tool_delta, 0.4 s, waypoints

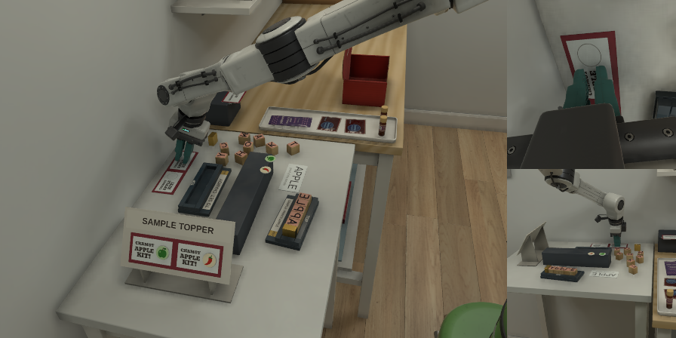R -230 683 987, -31 95 8, 92 32 -23, 12. Base. Camera 700, -3 60 80, 100 6 0

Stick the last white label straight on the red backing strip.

R500498496500500500524 B500500500
